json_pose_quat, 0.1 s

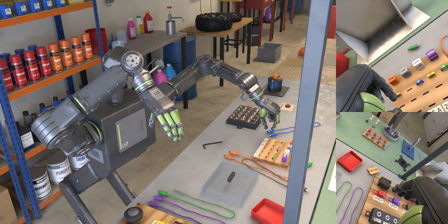R 421 -143 1184, 0 0 -100, 100 0 0, 96, tips 15 -12 123, 21 106 124, 4 106 125, -13 107 122, -28 104 102. L 498 439 959, 4 3 -100, -97 -23 -4, 4, tips 15 -33 124, 16 -61 126, 7 -44 74, -10 -40 66, -21 -39 60. Base. Camera 1030 -797 1676, -61 67 -44, 76 65 -5
{"right": {"position": [0.421, -0.143, 1.184], "rotation": [0.001, 0.708, 0.707, -0.001], "gripper": 0.096, "thumb": [0.015, -0.012, 0.123], "index": [0.021, 0.106, 0.124], "middle": [0.004, 0.106, 0.125], "ring": [-0.013, 0.107, 0.122], "little": [-0.028, 0.104, 0.102]}, "left": {"position": [0.498, 0.439, 0.959], "rotation": [0.021, -0.783, 0.621, -0.006], "gripper": 0.004, "thumb": [0.015, -0.033, 0.124], "index": [0.016, -0.061, 0.126], "middle": [0.007, -0.044, 0.074], "ring": [-0.010, -0.040, 0.066], "little": [-0.021, -0.039, 0.060]}, "base": [0.000, 0.000, 0.000]}

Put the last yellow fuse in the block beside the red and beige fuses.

{"right": {"position": [0.421, -0.142, 1.184]}, "left": {"position": [0.537, 0.400, 0.953], "rotation": [0.024, -0.783, 0.622, -0.012]}}
